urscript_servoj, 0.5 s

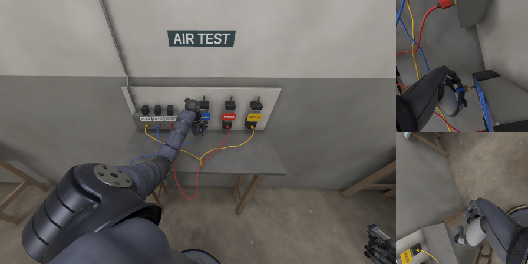R joints -1 28 11 129 44 -82 126, 498 -257 148, 63 74 -25, 27 -51 -82, 13, tips 18 27 107, 18 67 107, 6 43 75, -10 40 66, -21 39 59. L joints 31 24 8 86 23 -105 143, 609 407 77, 72 -31 -62, 51 -37 77, 1, tips 15 -35 106, 19 -57 107, 6 -45 62, -10 -43 56, -22 -42 51. Torso joints 787. Base. Head 39 42. Camera 115 53 605, 57 47 -67, 63 -77 0
servoj([-0.0161, 0.4925, 0.1852, 2.2549, 0.7626, -1.4346, 2.1962]) # right
rq_move(220) # right
set_thumb([0.018, 0.027, 0.107]) # right
set_index([0.018, 0.067, 0.107]) # right
set_middle([0.006, 0.043, 0.075]) # right
set_ring([-0.010, 0.040, 0.066]) # right
set_little([-0.021, 0.039, 0.059]) # right
servoj([0.5435, 0.4160, 0.1324, 1.4963, 0.3957, -1.8322, 2.4885]) # left
rq_move(252) # left
set_thumb([0.015, -0.035, 0.106]) # left
set_index([0.019, -0.057, 0.107]) # left
set_middle([0.006, -0.045, 0.062]) # left
set_ring([-0.010, -0.043, 0.056]) # left
set_little([-0.022, -0.042, 0.051]) # left
set_torso([0.787])
set_base([0.000, 0.000, 0.0000])
set_head([0.6878, 0.7325])

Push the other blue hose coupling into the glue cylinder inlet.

servoj([-0.0143, 0.4923, 0.1831, 2.2529, 0.7614, -1.4347, 2.1964]) # right
rq_move(219) # right
set_ring([-0.010, 0.040, 0.065]) # right
servoj([0.5823, 0.4211, 0.1242, 1.4351, 0.3902, -1.8114, 2.4717]) # left
rq_move(255) # left
set_thumb([0.020, -0.056, 0.093]) # left
set_index([0.022, -0.037, 0.094]) # left
set_middle([0.006, -0.046, 0.063]) # left
set_ring([-0.010, -0.043, 0.055]) # left
set_base([0.000, 0.000, 0.0004])
set_head([0.6867, 0.7326])
